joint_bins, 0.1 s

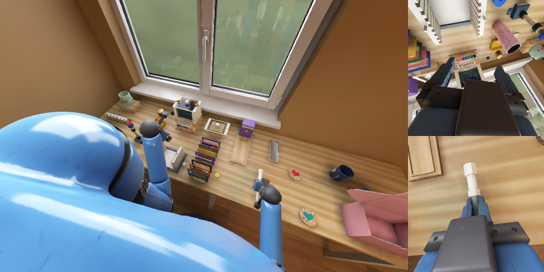R joints -15 -10 109 -4 -66 7, 480 -120 48, 54 9 -84, 15 -99 0, 15. L joints 39 0 137 1 -102 135, 397 469 245, 45 34 -83, 1 92 38, 94. Torso joints 684. Base. Camera 94 36 842, 53 29 -79, 48 -88 0

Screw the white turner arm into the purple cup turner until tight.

121 140 120 125 125 135 1 128 128 128 128 128 128 255 128 128 128 128
